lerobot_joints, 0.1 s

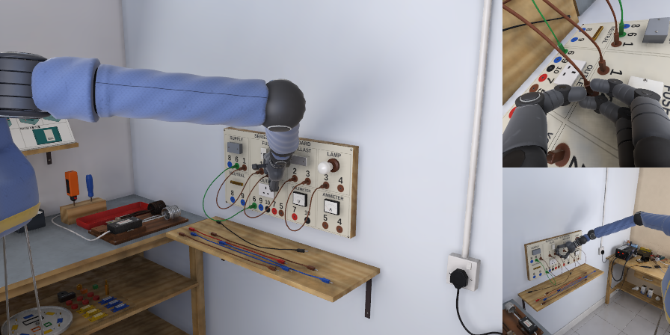R joints 80 66 -103 85 -9 5 83, 991 -523 1080, 78 36 -51, 46 24 86, 0, tips 0 -11 158, 15 15 161, -15 -2 158. Torso joints 885. Base. Camera -831 -1059 1577, 92 31 -24, 32 -95 -1
{"j1.pos": 79.6, "j2.pos": 66.2, "j3.pos": -102.7, "j4.pos": 84.5, "j5.pos": -8.7, "j6.pos": 4.5, "j7.pos": 83.1, "grip.pos": 0, "thumb_x.pos": 0.0, "thumb_y.pos": -11.2, "thumb_z.pos": 158.0, "index_x.pos": 15.2, "index_y.pos": 15.1, "index_z.pos": 161.5, "middle_x.pos": -15.2, "middle_y.pos": -1.8, "middle_z.pos": 158.0, "t1.pos": 885.2, "forward.pos": 0.0, "left.pos": 0.0, "turn_left.pos": 0.0}

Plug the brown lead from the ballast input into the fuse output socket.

{"j1.pos": 77.2, "j2.pos": 67.0, "j3.pos": -101.5, "j4.pos": 88.2, "j5.pos": -4.8, "j6.pos": -3.4, "j7.pos": 85.8, "grip.pos": 0, "thumb_x.pos": 0.0, "thumb_y.pos": -14.2, "thumb_z.pos": 158.0, "index_x.pos": 15.2, "index_y.pos": 18.1, "index_z.pos": 161.5, "middle_x.pos": -15.2, "middle_y.pos": 0.2, "middle_z.pos": 158.0, "t1.pos": 885.2, "forward.pos": 0.1, "left.pos": -0.1, "turn_left.pos": 0.0}
